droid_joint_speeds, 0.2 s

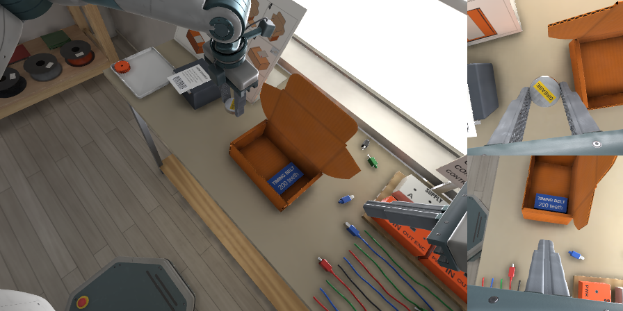R joints 110 41 -91 76 -57 87 -49, 685 -208 200, 2 47 -88, 100 -4 0, 0. L joints 118 31 -111 88 107 -79 49, 692 181 125, 17 -1 -99, -7 -100 0, 46. Torso joints 605. Base. Camera 389 -88 601, 37 29 -88, 74 -67 9

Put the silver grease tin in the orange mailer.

[0.00, 0.00, 0.00, 0.00, 0.00, 0.00, 0.00, 1.00, -0.11, -0.52, 0.04, -0.41, 0.06, 0.04, 0.15, 0.70, 0.001, 0.000, 0.000, 0.00]
